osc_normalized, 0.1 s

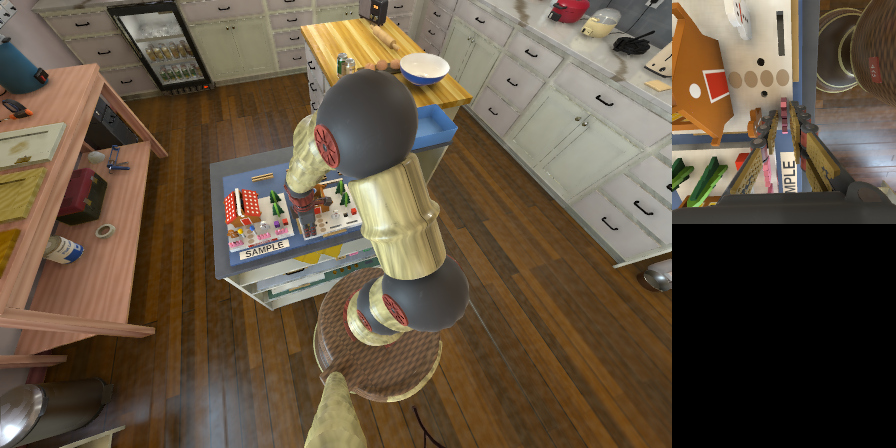R 419 -27 61, 0 0 -100, -94 35 0, 18. Base. Camera 28 150 836, 39 -31 -87, -62 -79 0

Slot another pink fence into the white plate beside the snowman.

[-0.002, 0.003, 0.060, 0.000, 0.000, 0.000, 0.73, 0.000, 0.000, 0.000]
